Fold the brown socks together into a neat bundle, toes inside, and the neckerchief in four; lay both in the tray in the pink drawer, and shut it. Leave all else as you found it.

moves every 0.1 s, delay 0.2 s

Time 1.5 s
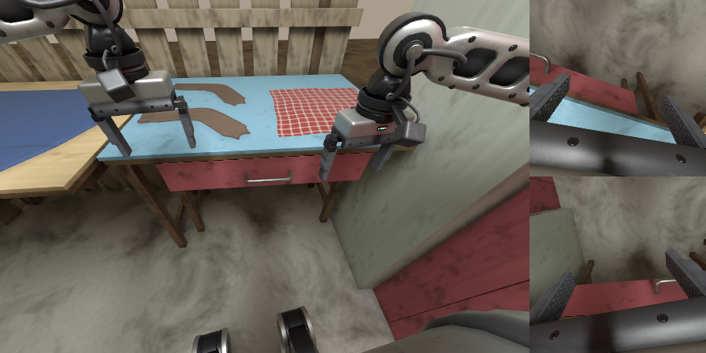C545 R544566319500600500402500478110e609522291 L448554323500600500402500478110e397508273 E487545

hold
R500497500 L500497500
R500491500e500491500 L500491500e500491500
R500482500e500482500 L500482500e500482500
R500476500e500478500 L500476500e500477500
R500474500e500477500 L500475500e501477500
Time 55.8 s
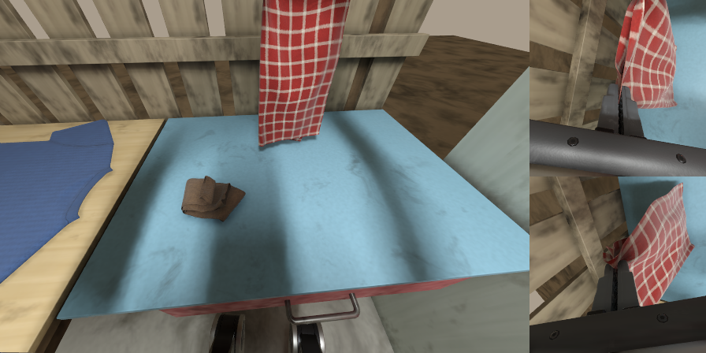C546 R535499378483582554507556417003e567490290 L504499375533577555507556417002e443490298 E503546

hold
hold
hold
hold
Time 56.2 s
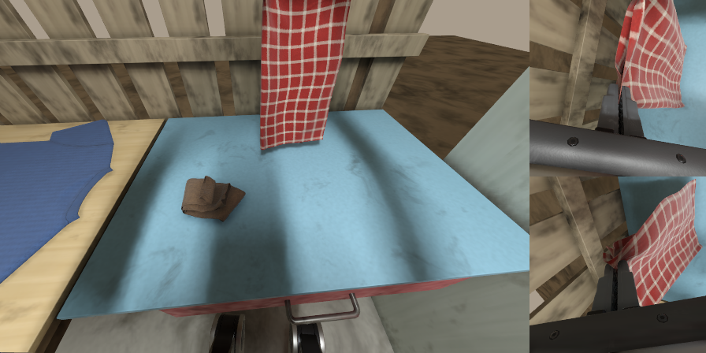C546 R535499378483582554507556417003e567490290 L504499375533577554507556417002e443490298 E503546

hold
hold
hold
hold
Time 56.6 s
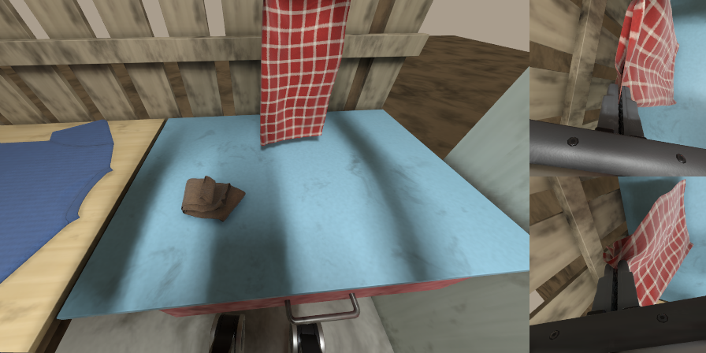C546 R535499378483582554507556417003e567490290 L504499375533577555507556417002e443490298 E503546

hold
R502509486499500500500 L501509486499500500500
R503518471497501500500 L503518471497500500500
R505521462495501500500 L504521463495500500500
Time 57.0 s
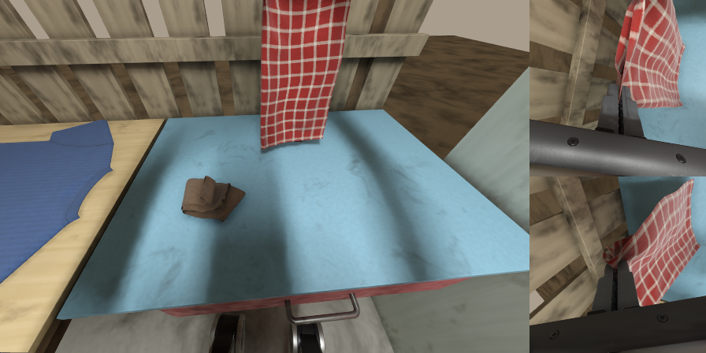C546 R535499378483582554507556417003e567490290 L504499375533577554507556417002e443490298 E503546

R504521460494500500500e536501484 L503521461494500500500
R504520458492500499500 L503520458492500499500
R504519455490500499500 L503518456490501499500e483498495
R504522456489500499500 L503521457489501499500
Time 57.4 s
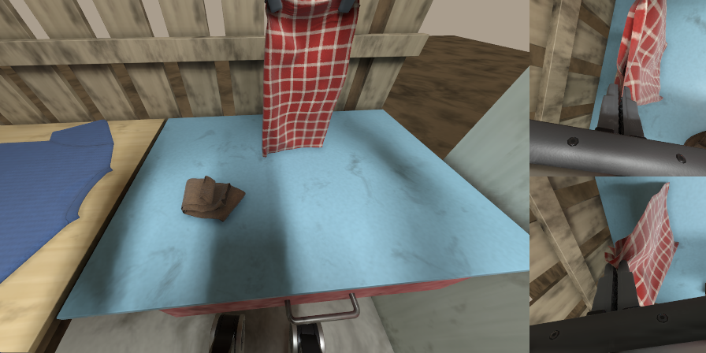C546 R536508363484585549507551414003e585491284 L505507361533580550507551414002e431491297 E503546

R504527458489500499500 L504527459489500500500
R504534461489500499500 L503534462490500500500
R504539463490500499500 L503539463490500499500
R503541464490500499500 L503541464489500499500
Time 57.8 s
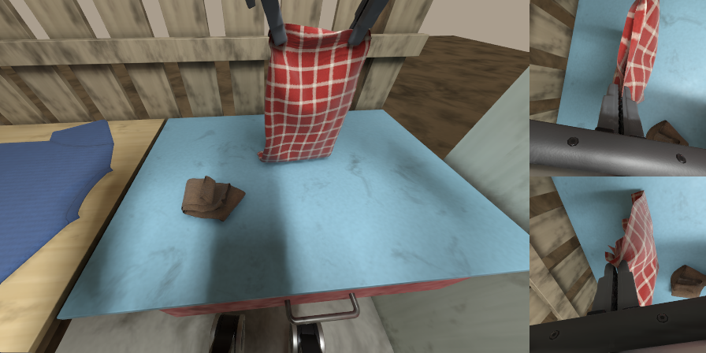C546 R538517345485592536508538408003e595493279 L507517342535586538508537408002e424492296 E503546

R503541465489500499500 L503541465489500499500
R503541465489500500500 L503541465490501499500
R503541464490500500500 L503541465490501500500e493511503
R504541465490500499500 L503540465490500500500
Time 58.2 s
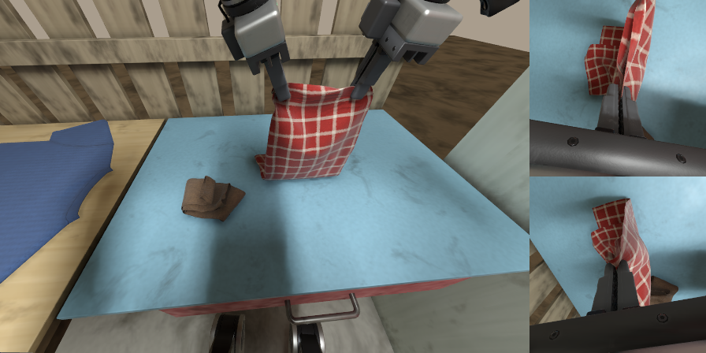C546 R539535329486596522508524403003e603500276 L508534326536590525509523403002e419497297 E503546

R504540465490500499500 L503540466490500499500
R503540466490500499500 L503540466490500499500
R503539467490500499500e508512496 L502539466490500499500
R503538467490500499500 L503539467491500499500
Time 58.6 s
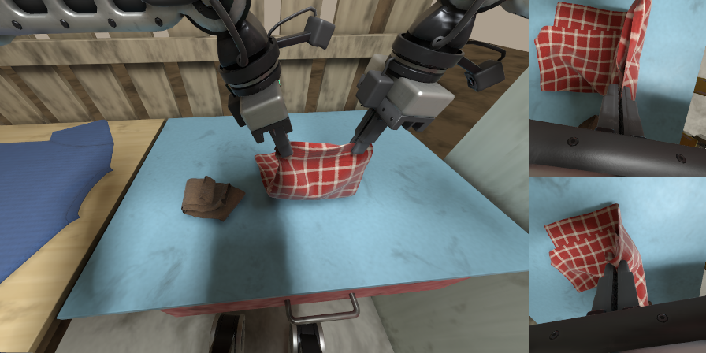C546 R540553313487599508508509401003e610507273 L509552311537592511508509401002e417503299 E503546

R503538467490500499500 L502539468491500499500
R503536470491500499500 L502535469492501500500
R503532473493500499500 L502531472493501500500
R502527476495500500500 L502528476494500500500
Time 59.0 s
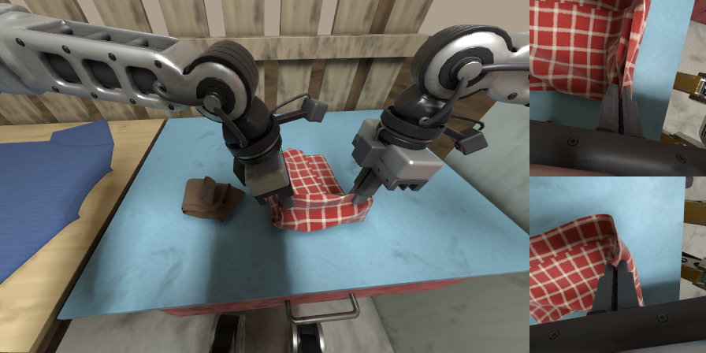C546 R541570299488599494508494400003e613513271 L510570296538592498509494401002e418511302 E503546

R502524479495500500500 L502525479495500499500e506511504
R502516486 L501516486
L500505495499500500500
hold
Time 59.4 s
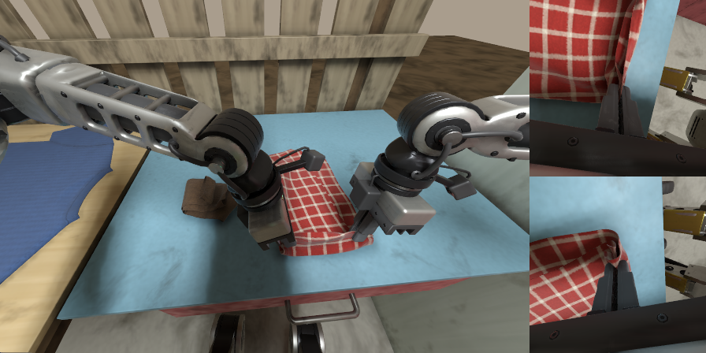C546 R542583288489598485508485401003e615519270 L511582285538592489508485401002e421517305 E503546

hold
R500500500
L500500500
R500500497499500500500 L500500497499500500500
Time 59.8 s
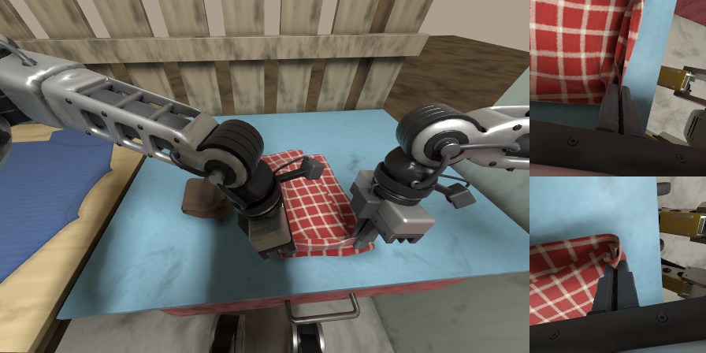C546 R543584286489598484508485401003e615520270 L511583284539592488508484402002e421518305 E503546

R501501490497500500500 L501501490497500500500
R502501484495500499500 L501501484495500500500
R502501482494500499500e500499499 L501501481494500500500
R501501484495500499512e500497499 L501501484495500499513
R501500491497500500500 L501500491
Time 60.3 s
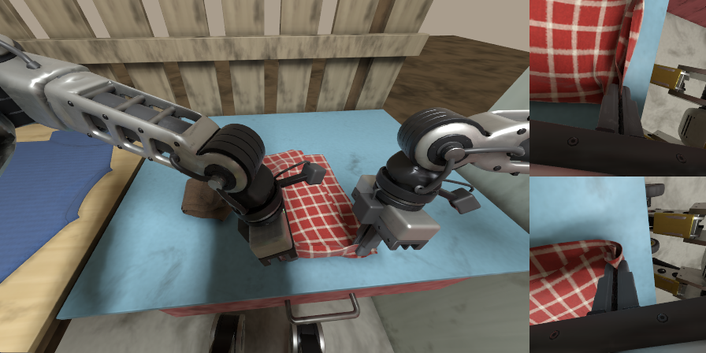C546 R543584282489597480508481402003e616520270 L512584280539591485508480402002e422518305 E503546

R501499498499500500525 L500499498499500500528
R500499500
R500501496498499500500 L501501496498500500500
R501505486493499500500 L502505486493500499500
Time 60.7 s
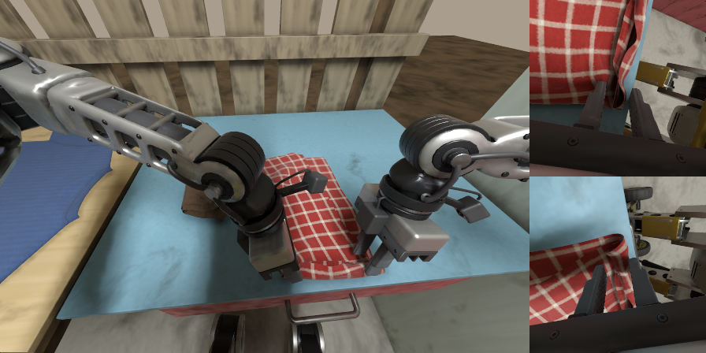C546 R543584278490596475508476403030e616519269 L512584276539590481508476403030e422519306 E503546

R502507478489500499500 L502507478489500499500
R502505475488500499500 L502505475489500499500
R501495479491500499500 L501495478491500499500
R499478490498500500500 L499478490497500500500
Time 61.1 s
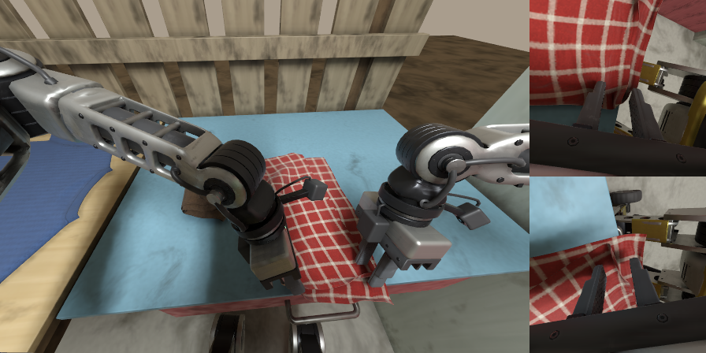C546 R544586273490594466508467406030e616521269 L512585270540588472508467406030e423523306 E503546

R496467504504500500500 L496467504504500500500
R494467516506500500500 L493467516506500501500
R490475529506500500504 L490475529506500501504
R486486544506500501500 L487486544507500501500e478493491
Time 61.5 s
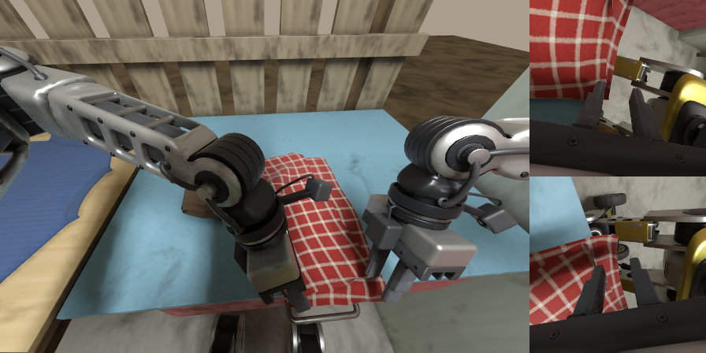C546 R543578268491592462508463407030e617518268 L512578266540586469508463408030e422521306 E503546

R484495554507500501503 L485495553507501501500e479498491
R483499557507500501500 L484500557507501502500
R483500558507500501503e475495524 L483500557507500502505
R483500559507500501500 L483499557507500501500
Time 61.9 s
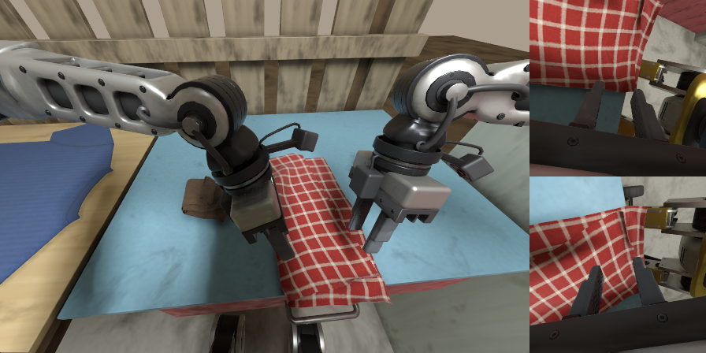C546 R538571286490595471508472404037e610514275 L507571283539589477508472404034e413517302 E503546

R483500559508500500503 L483500557507500501503
R483500559508500500500 L483500557507500502500
R483500558508500501503 L483499557507500502504
R483500558508500501500 L483499557507500501500
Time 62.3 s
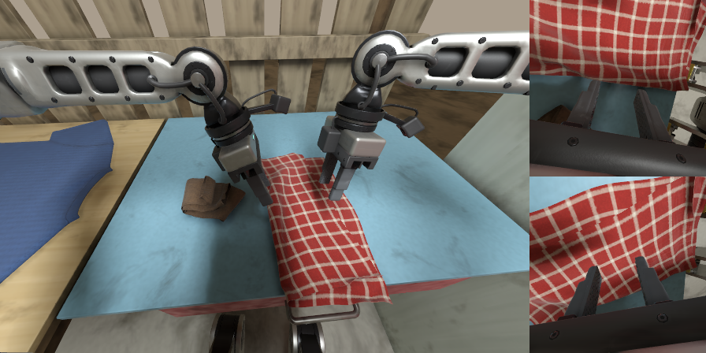C546 R531571311489598481508482402043e599512286 L499570308537592486508482402042e409519300 E503546

R484501559507500501500 L484501557507500501500e506499503
R485505558506501501500 L485504556506500501500
R488512556506501500500 L488510554505500501500
R491522553504500500500 L492521551
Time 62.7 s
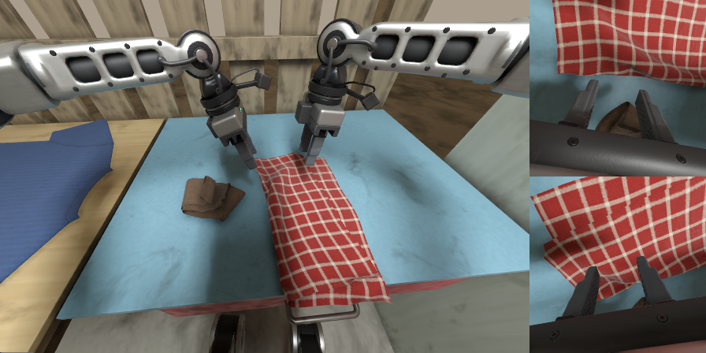C546 R523570336488599491509492401046e584513295 L492570333535593495508492401046e410520301 E503546

R495525543502500500503 L496524541
R499516523 L499515522
hold
hold
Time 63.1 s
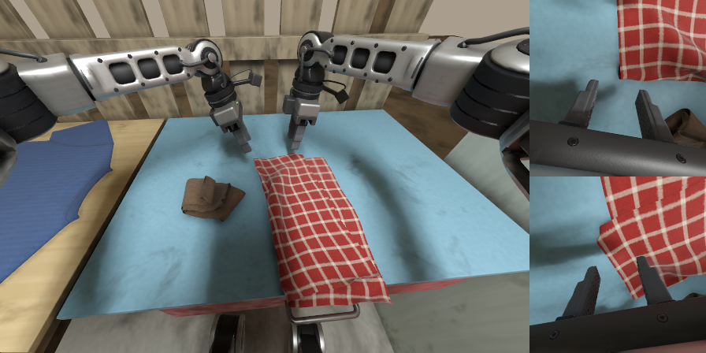C546 R519578358488599495508496400047e567521301 L488578355535594498508495400046e418525304 E503546

hold
L500500500501500500500
hold
L500500500
